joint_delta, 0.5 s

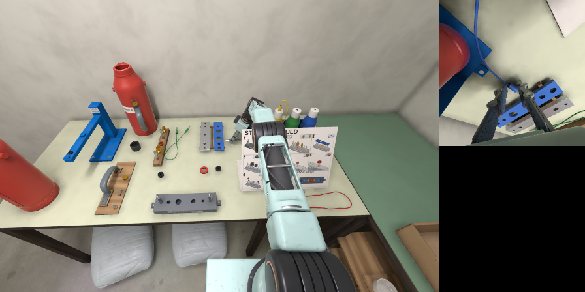R joints 1 87 -7 28 30 59 102, 766 51 24, 16 31 -94, -89 46 0, 27. Torso joints 426. Base. Head 0 47. Camera -1 135 782, 68 0 -73, 0 -100 0

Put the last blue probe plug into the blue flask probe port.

R500504500497500499500473 B500500500
